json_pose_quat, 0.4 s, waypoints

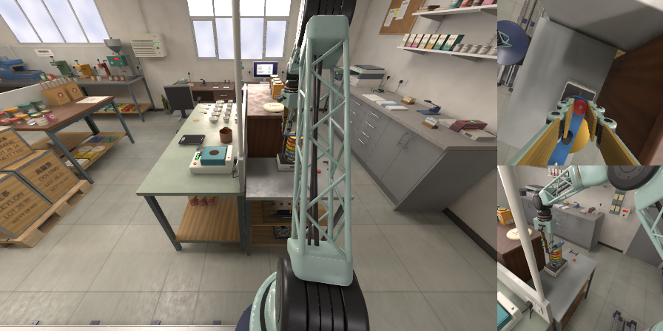R 648 -675 301, 0 0 -100, 90 -44 0, 27. Base. Camera 45 155 805, 59 -50 -63, -65 -76 0
{"arm": {"position": [0.648, -0.675, 0.301], "rotation": [0.001, -0.848, -0.530, -0.001], "gripper": 0.027}, "base": [0.000, 0.000, 0.000]}

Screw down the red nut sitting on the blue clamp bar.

{"arm": {"position": [0.648, -0.675, 0.302], "rotation": [0.001, -0.975, -0.223, -0.001], "gripper": 0.000}}
